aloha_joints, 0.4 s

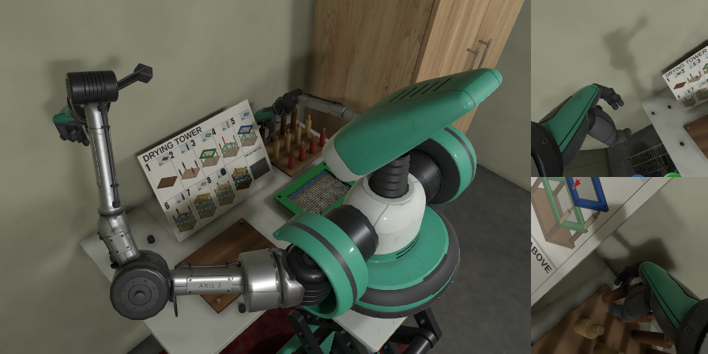R joints 63 35 -60 47 77 -45 -20, 671 -293 68, 1 1 -100, 93 37 1, 36, tips 15 21 124, 24 72 125, 6 72 125, -10 40 67, -22 39 59. L joints 98 58 -39 90 72 -111 20, 471 364 548, 0 1 -100, -100 0 0, 48, tips 15 -16 124, 24 -78 125, 7 -78 125, -10 -40 66, -22 -39 60. Torso joints 312. Base. Camera -228 598 1139, 49 -50 -71, -70 -71 2
[1.708, 1.020, -0.683, 1.568, 1.255, -1.945, 0.354, 0.49, 0.015, -0.016, 0.124, 0.024, -0.078, 0.125, 0.007, -0.078, 0.125, -0.010, -0.040, 0.066, -0.022, -0.039, 0.060, 1.105, 0.607, -1.055, 0.824, 1.344, -0.788, -0.342, 0.38, 0.015, 0.021, 0.124, 0.024, 0.072, 0.125, 0.006, 0.072, 0.125, -0.010, 0.040, 0.067, -0.022, 0.039, 0.059, 0.312, 0.000, 0.000, 0.000]

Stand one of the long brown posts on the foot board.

[1.708, 1.020, -0.683, 1.568, 1.256, -1.945, 0.354, 0.50, 0.015, -0.015, 0.124, 0.024, -0.079, 0.125, 0.007, -0.078, 0.125, -0.010, -0.040, 0.066, -0.021, -0.039, 0.060, 1.101, 0.605, -1.054, 0.820, 1.343, -0.782, -0.346, 0.29, 0.015, 0.027, 0.124, 0.024, 0.066, 0.125, 0.006, 0.066, 0.125, -0.010, 0.040, 0.066, -0.021, 0.039, 0.060, 0.312, 0.000, 0.000, 0.000]
